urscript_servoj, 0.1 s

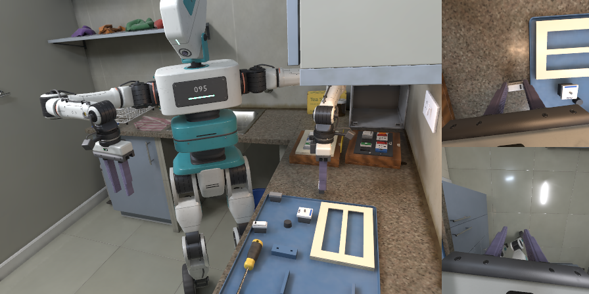R joints 106 63 -101 111 98 -91 -95, 420 -301 174, 0 0 -100, -61 -79 0, 46. L joints 90 77 -104 112 85 -77 -80, 389 383 55, 1 0 -100, 90 -43 1, 44. Torso joints 382. Base. Camera 1340 -59 666, -92 8 -39, 14 98 -11
servoj([1.8473, 1.1043, -1.7568, 1.9413, 1.7106, -1.5823, -1.6628]) # right
rq_move(164) # right
servoj([1.5720, 1.3406, -1.8152, 1.9567, 1.4755, -1.3402, -1.3886]) # left
rq_move(168) # left
set_torso([0.382])
set_base([0.000, 0.000, 0.0000])

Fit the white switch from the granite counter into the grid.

servoj([1.6417, 1.3678, -1.7447, 1.9830, 1.5411, -1.4667, -1.4004]) # left
rq_move(188) # left
set_base([0.000, 0.000, -0.0003])
